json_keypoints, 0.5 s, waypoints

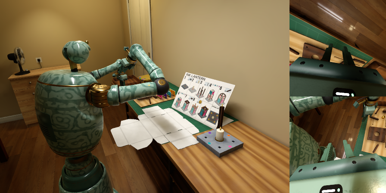R 408 -65 348, -1 71 -71, 100 0 -2, 34. L 625 185 118, 0 1 -100, 23 97 1, 32. Base. Camera -424 -970 660, 70 60 -39, 63 -77 -6
{"right": {"points": [409.8, -149.4, 432.3, 380.8, -64.6, 348.0, 435.3, -64.4, 347.1]}, "left": {"points": [625.0, 184.5, 238.0, 631.1, 210.5, 118.1, 619.4, 159.8, 117.8]}, "base": [0.0, 0.0, 0.000]}

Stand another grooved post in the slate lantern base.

{"right": {"points": [410.2, -149.8, 432.3, 381.2, -65.0, 348.0, 435.6, -64.8, 347.0]}, "left": {"points": [625.7, 185.1, 237.4, 631.7, 211.2, 117.5, 620.0, 160.5, 117.2]}, "base": [42.4, 66.8, -0.030]}
